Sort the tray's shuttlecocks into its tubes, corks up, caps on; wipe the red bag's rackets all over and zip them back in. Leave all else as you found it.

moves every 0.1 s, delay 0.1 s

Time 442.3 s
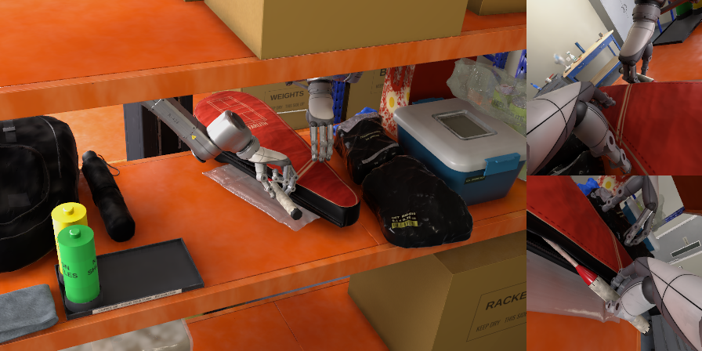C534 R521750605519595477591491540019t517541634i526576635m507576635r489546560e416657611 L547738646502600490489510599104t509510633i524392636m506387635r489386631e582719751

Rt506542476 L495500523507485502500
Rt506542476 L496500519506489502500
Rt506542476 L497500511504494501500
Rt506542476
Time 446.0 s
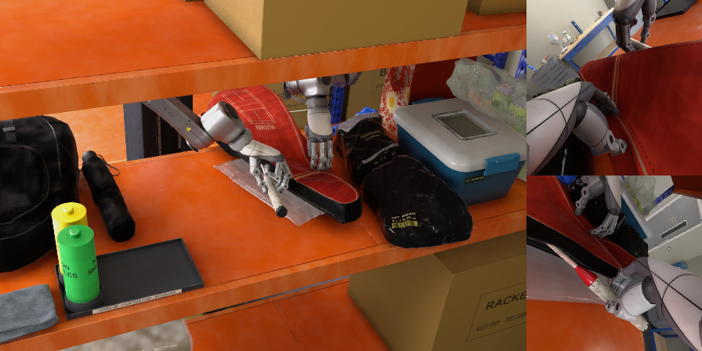C534 R516750610514595473598491519019t517540634i526575635m507576635r489546560e413655612 L549755657501600500482500598054t513485635i524421635m507408634r489402631e583725760

Rt506542476 Lt499499499i500506499m500515500r500510500
Rt506542476 Lt499500500i500505500m500508501r500511500
Rt506542476 L500507503501500501500t499500500r500514500
Rt506542476 Lt499500500r500515500
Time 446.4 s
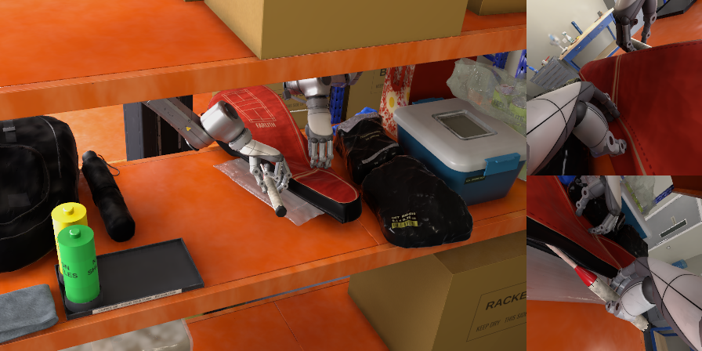C534 R516750610514595474598491519019t517540634i526575635m507576635r489546560e412655612 L549755657501600500482501598040t513484634i524428635m507428635r489411631e583725760

Rt506542476 Li500503500m500503500r500501500
Rt506542476 Lr500501500
Rt506542476 Lr500501500
Rt506542476 Li500503501m500501501r499500500
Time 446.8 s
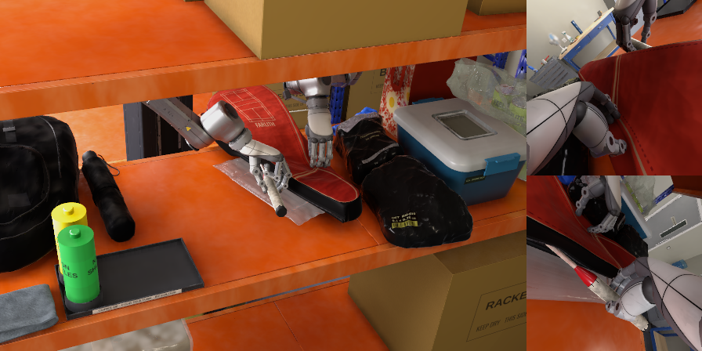C534 R516750610514595474598491519019t517540634i526575635m508576635r489546560e412655612 L549755657501600500482500598037t513484634i524430635m507431635r489418631e583725760

Rt506542476e499507498
R501499501t506542476e492516495 Lt500499500i501504500m500502500r500501500
Rt506542476e490520494 Lt500498500i501504499m500502500r501500500
Rt507542476e491520495 Lt500497500i500505499m500502500
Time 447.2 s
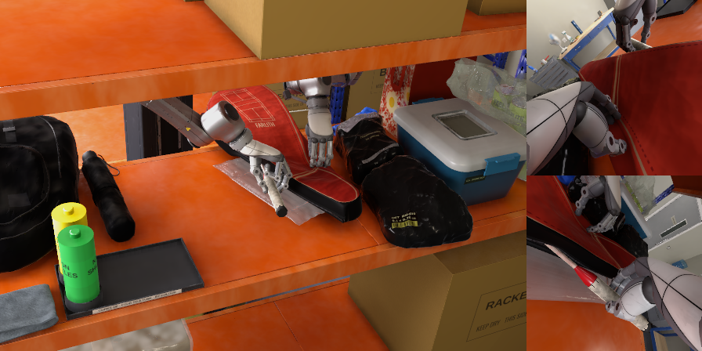C534 R517750610514595474598491519019t517540634i526575635m508576635r489546560e411658611 L550755657501600500482500598036t513484634i525431636m507433635r488419631e583725760

Rt507542476e489523495
Rt507542476e490527495 Lm500501500
Rt507542476e489529495 Lm500501500
Rt507542476e491531496 Li500505499
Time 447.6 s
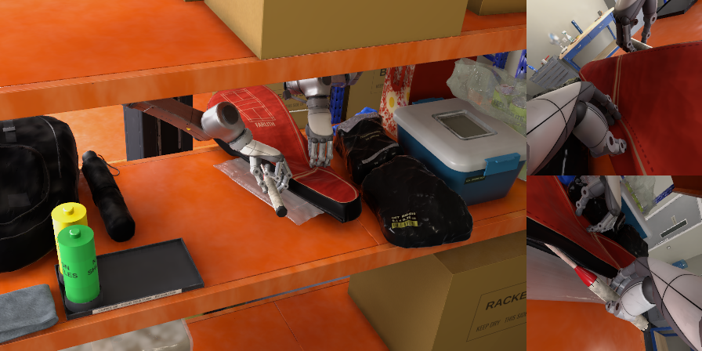C534 R517750610514595474598491519019t517540634i526575635m508576635r489546560e406667609 L550755657500600500482500598034t513484634i525431636m507435635r489419631e583725760

Rt507542476e492533497 Lt500497500m500501500
Rt507542476e495524498
Rt507542476
Rt507542476 Lm500501500
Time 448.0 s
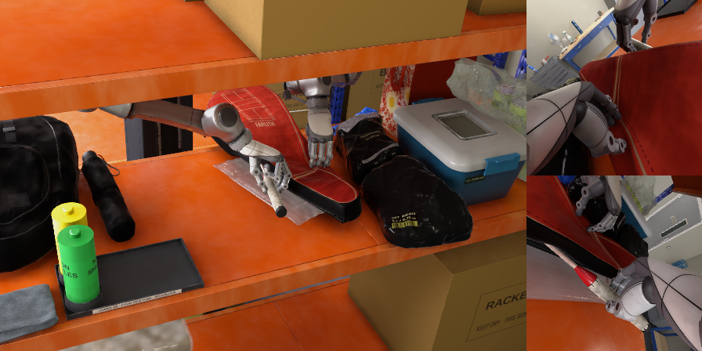C534 R516750610514595474598491519019t517540634i526575635m508576635r489546560e401679608 L549755657500600500482500598033t513483634i525432636m507436635r489420631e583725760

Rt507542476 Lt500497500
Rt507542476
R497497501499501500500t507542476 Li499505499
R487494499499504500500t507542476
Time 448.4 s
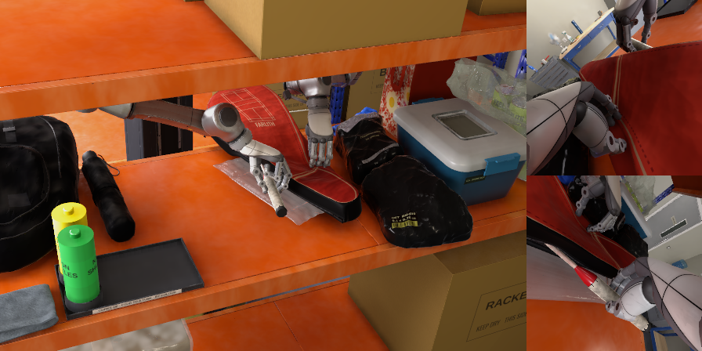C534 R516750610514595473598491518019t517540634i526575635m508576635r489546560e401679608 L550755657500600500482500598032t513483634i525432636m507436635r489420631e583725760

R477492497499507500500t507542476
R471490494499509500500t507542476
R469490493499509500500t507542476 Lt500496500
R469492492499509500500t507542476
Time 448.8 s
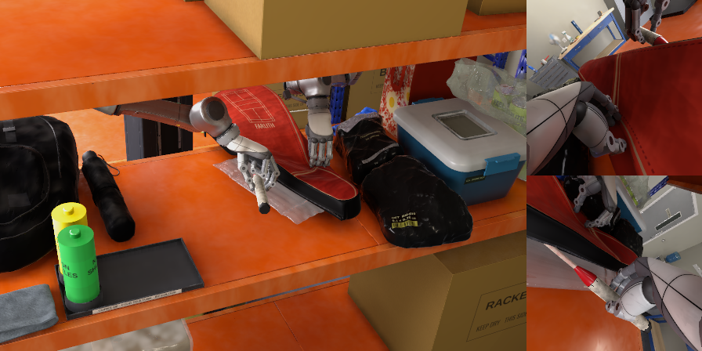C534 R506747608511595471599491509019t517540634i526575635m507576635r489546560e393678610 L549755657500600500482500598032t513483634i525433636m507437635r489420631e583725760

R469495491500509500500t507543476 Lm500501500
R470497489500509500500t507543476 Li500505500
R470499488500510500500t507543475
R471499487501510500500t507543475 Lm500501500
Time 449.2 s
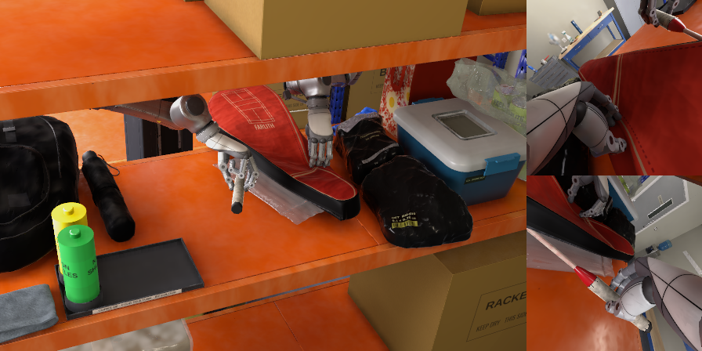C534 R493745604508595469599491496019t517540634i526575635m507576635r489546560e380676614 L549756657500600500482500598031t513483634i525433636m507437635r489420631e583725760

R472499484501509500500t507543475 Lt501496500i500506499
R473499482500508500500t507543475 Lm500501500
R475498480500507500500t507543475 Lt501495500m500501500
R480498478500506501500t507543475 Li499504499m500501500
